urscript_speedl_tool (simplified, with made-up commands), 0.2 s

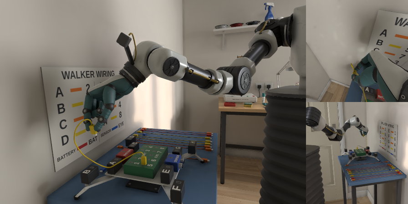R -145 118 411, -19 86 -48, -94 -1 35, 1, tips 15 35 124, 16 58 126, 6 46 63, -10 43 56, -22 42 51. Base. Camera 324, -1 16 99, 100 4 0

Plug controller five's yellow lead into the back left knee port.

speedl(in_tool([-0.150, 0.110, 0.125, -0.06, 0.15, 0.09]), a=5)
rq_move(255)
set_thumb([0.000, 0.000, 0.000])
set_index([0.000, 0.000, 0.000])
set_middle([0.000, 0.000, 0.000])
set_ring([0.000, 0.000, 0.000])
set_little([0.000, 0.000, 0.000])
set_base([0.000, 0.000, 0.00])
